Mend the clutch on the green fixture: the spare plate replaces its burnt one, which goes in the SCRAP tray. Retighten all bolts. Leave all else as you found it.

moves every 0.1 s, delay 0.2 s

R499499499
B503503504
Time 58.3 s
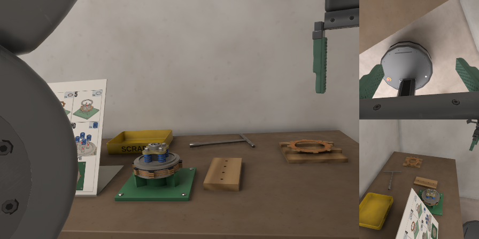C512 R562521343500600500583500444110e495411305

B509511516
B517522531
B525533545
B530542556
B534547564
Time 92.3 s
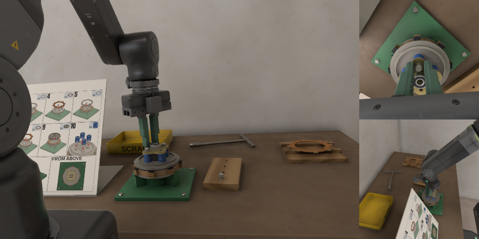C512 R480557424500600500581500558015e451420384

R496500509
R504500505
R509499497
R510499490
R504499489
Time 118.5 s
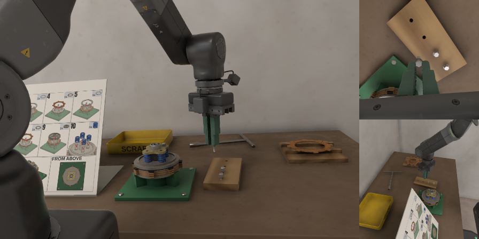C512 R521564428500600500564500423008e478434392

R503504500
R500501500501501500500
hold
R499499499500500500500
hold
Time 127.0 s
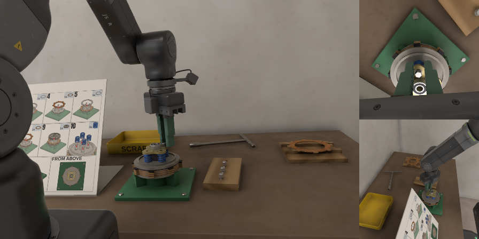C512 R489558423500600501559501419015e456421384

R502500509
R509500510
R511500504
R507500496
R497499490
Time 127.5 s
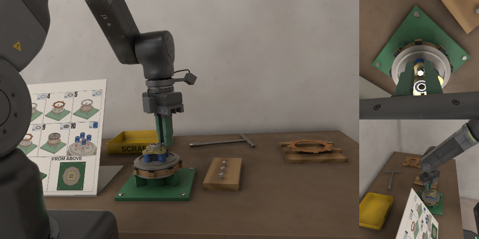C512 R490558425500600500559500419014e457422385

R490499489
R488499493
R492499502
R501499509
R509499510
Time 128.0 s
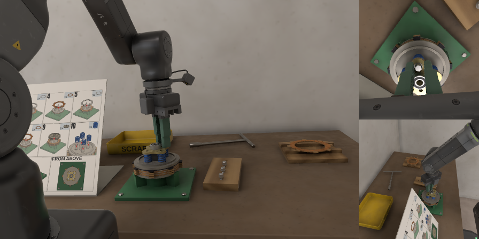C512 R487558423500600500559500419015e456421384

R511499504
R507500496
R497500490
R490500489
R488500493
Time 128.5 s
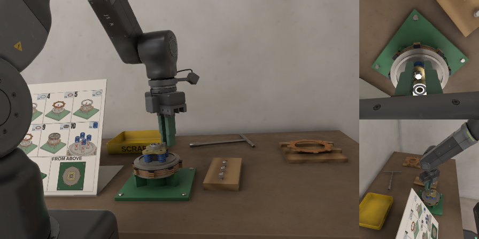C512 R490558424500600501559500419015e457422384

R492499502
R501499509
R509499510
R510499504
R506500496
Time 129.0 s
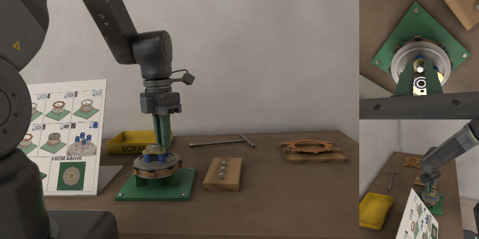C512 R489557424500600499559499419015e457422385

R497500490
R490499489
R489499494
R493499502
R502500509
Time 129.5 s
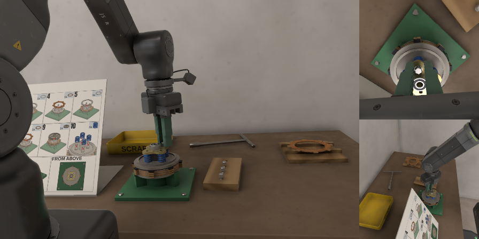C512 R487557423500600500559500419014e456421384

R509500510
R510500504
R506500495
R497499490
R491499489
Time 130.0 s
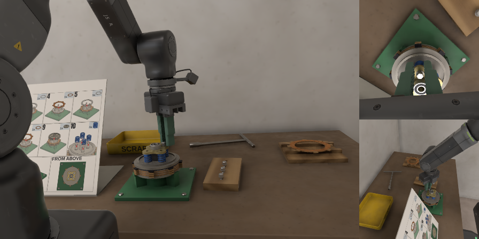C512 R491558424500600500559500419015e457422385

R494499494
R501499501
R503499504
hold
hold
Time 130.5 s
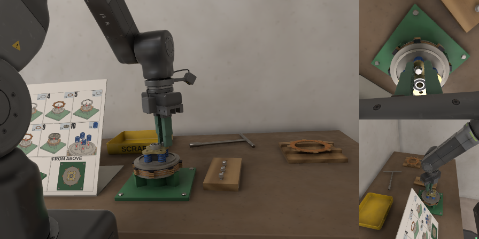C512 R489557424500600500559500419014e457421384

hold
R503499498
R505499496500501500500
R499499493
R493499491
R490499495
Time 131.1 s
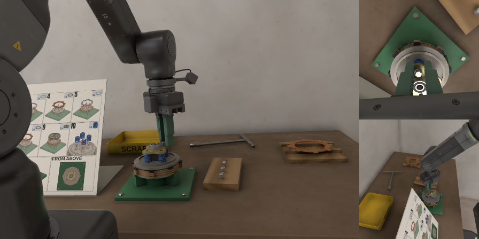C512 R490557424500600500558500419015e457421384

R493499503
R502500509
R509500509
R510500504
R506500495
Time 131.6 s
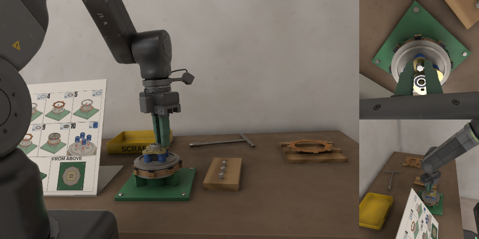C512 R489557424500600499558499419015e457422385

R497499489
R490499489
R488499494
R493499503
R502499509
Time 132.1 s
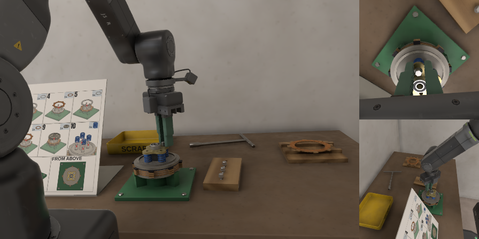C512 R488557423500600500558500419014e456421384

R509500510
R507500505
R501500498
hold
hold
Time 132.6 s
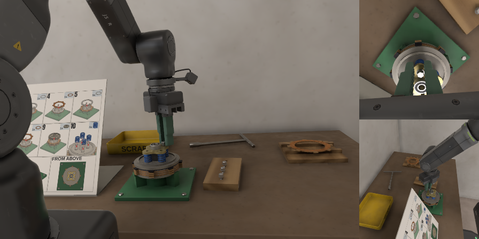C512 R490557425500600499558499419014e457422385

R499499499
hold
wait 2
R499497499500489500500
R499495499501480500486
R499496500501485500500
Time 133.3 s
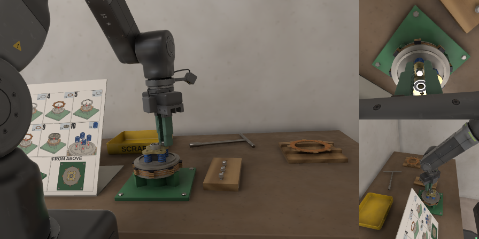C512 R489557424500600500560500420014e456421384

hold
R499499499500499500500
hold
hold
hold
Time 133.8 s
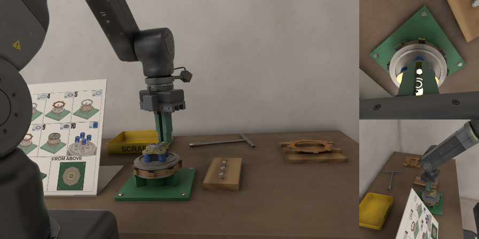C512 R489556424500600501573501432008e456421383

R499498499
R499497499500499500500
R499497499500494500500
R499496499500489500500
R499496499500485500500
R499497499500481500500
R498496499500471500500
R498498500500464500500
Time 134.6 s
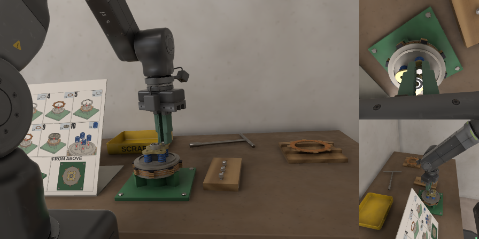C512 R489556424500600501584501446008e456420383

R498500500499475499500
hold
R499500499500499500500
hold
R500499499
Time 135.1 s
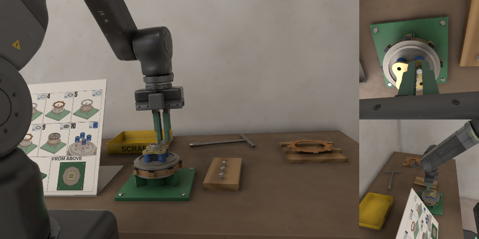C512 R488555424500600500599500483008e455420383

hold
hold
R499497499
R499494499
R500490499
R500486499
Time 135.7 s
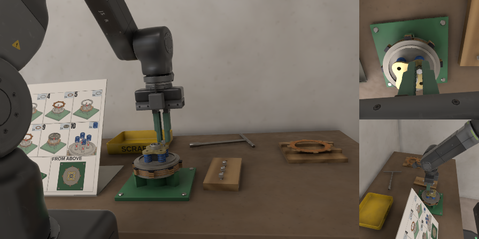C512 R488554424500600500599500483008e455420382

R503477500
R509470502
R523478507
R536493513
R544513516
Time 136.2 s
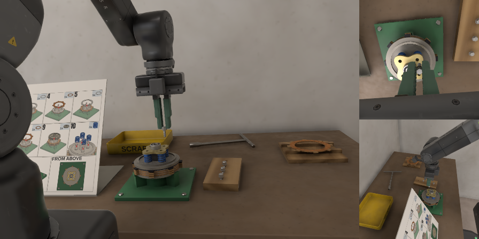C512 R493543426500600500599500483008e455417376

R546528517
R545536516
R543538515
R539537514
R534534512
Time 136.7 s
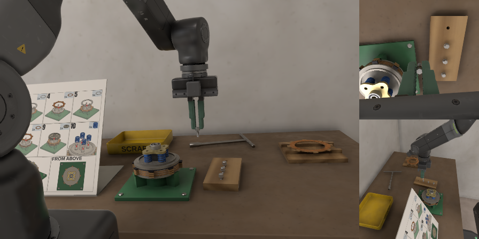C512 R515555435499600500599501483008e472431392

R524524508
R514514505
R506505502
hold
hold
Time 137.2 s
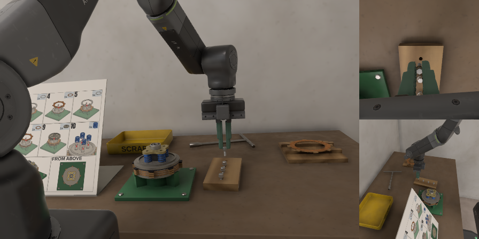C512 R529569441500600500599500483008e482442399

hold
hold
hold
R498499500
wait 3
R499504499
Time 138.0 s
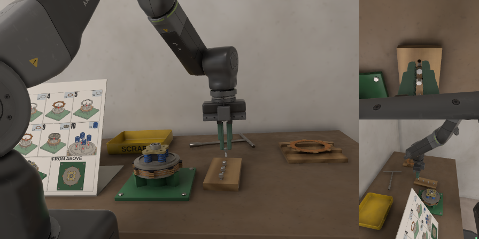C512 R529569441500600500599500483008e481442399

R499509500500499500500
R499509500
R499506500
R499506499
R499507499
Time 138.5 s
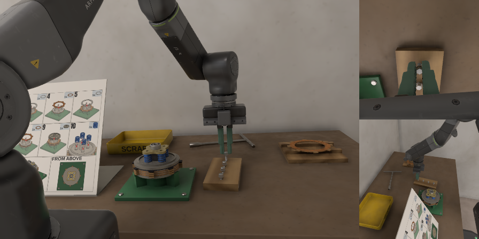C512 R529573441500600500599500484008e482444401

R499504499
hold
hold
R499499500500500500510
R499499500500500500509
hold
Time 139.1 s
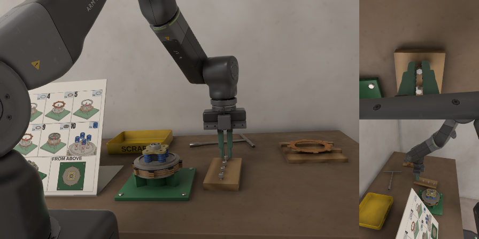C512 R529575441500600500599500484008e483446402

R499499499
R499498499
R497490498
R492481496500500500520
R478471490
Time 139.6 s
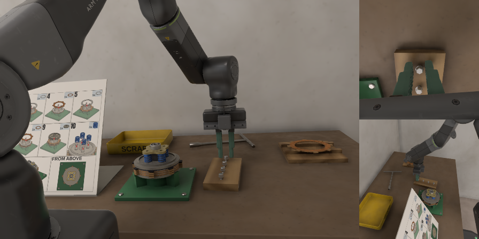C512 R529574441500600500599500484017e482445401

R464465484
R455464480
R450468479500500500500
R447475477
R446481476
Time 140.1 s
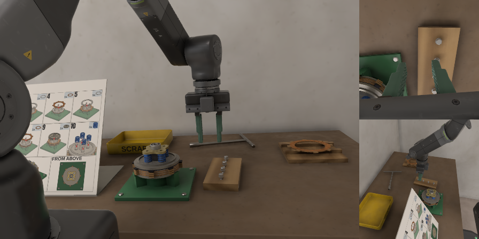C512 R513558433500600500599500484037e468427389

R448490477
R453497479
R466502485
R480504491
R491503496
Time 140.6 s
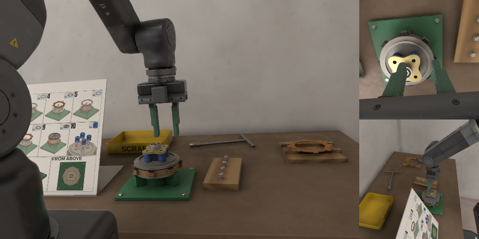C512 R485552420500600500599500484037e453417378

hold
R500500499
hold
hold
hold
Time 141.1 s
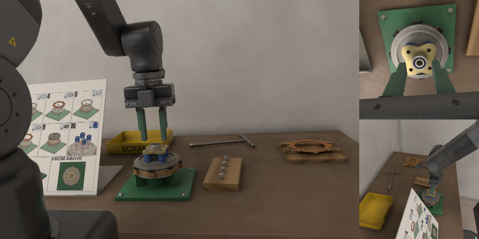C512 R483553419500600500599500484037e452417378

hold
R500500499
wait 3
R500504500
R500509500500499499500
R500510500
R499508499500500500500
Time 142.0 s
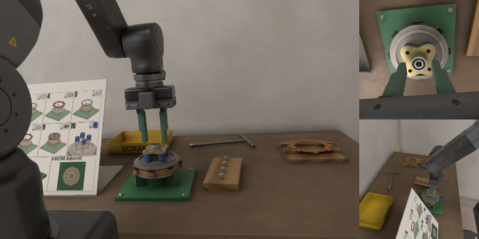C512 R483555419500600500599500484037e453418380

hold
R500501499
R500500499500500500483
hold
R499499499
hold
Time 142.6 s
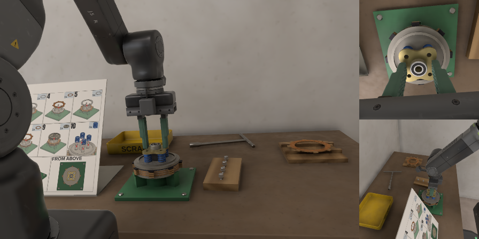C512 R483557419500600500599500484037e453419382

hold
hold
R500498499500500500493
R500495499500500500504
R500492500
R499494500
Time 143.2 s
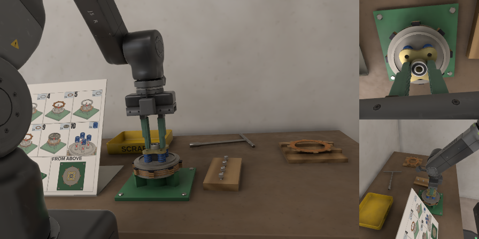C512 R483557419500600500599500484025e453419381

R499497499
hold
hold
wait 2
R504497495
R511495488
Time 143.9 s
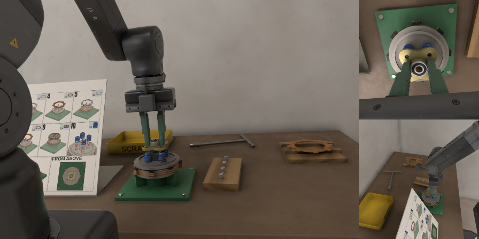C512 R483555419500600500599500484025e453418380

R521495478
R530497469
R533503466
R532510468
R528521472
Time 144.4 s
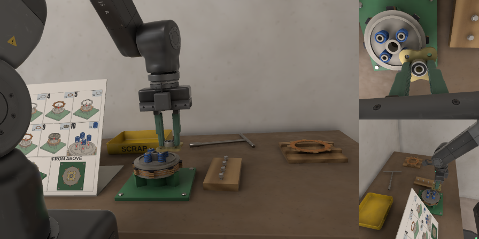C512 R496554408500600500599500484025e460417375

R524531476
R522537477
R521538478
R518533482
R513525486
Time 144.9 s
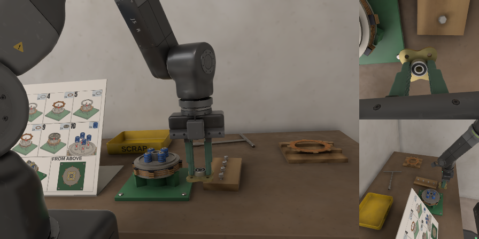C512 R510571395500600500599500484025e478427381

R506516491
R502509496
R500504499
hold
hold
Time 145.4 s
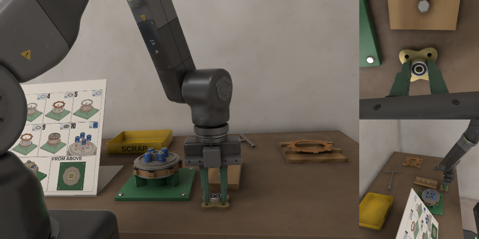C512 R515580391500600500599500484025e486433384

R499500499500500500515
hold
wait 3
R499499500
R498494500
R498486501
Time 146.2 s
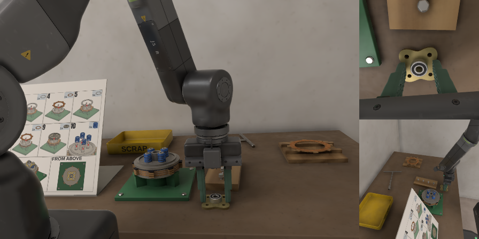C512 R515580391500600500599500484040e486433385

R493475505500500500540
R486463512500500500540
R478458519500500500540
R472461525500500500540
R467472531500500500540
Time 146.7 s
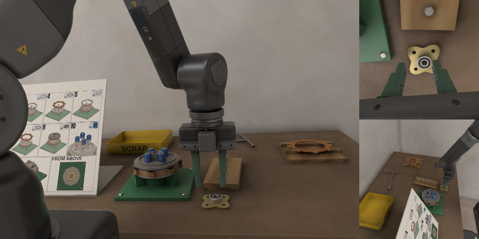C512 R510567395500600500599500484048e473423378

R462485537500500500530
R461494538
R463498536
R470500528
R480501518
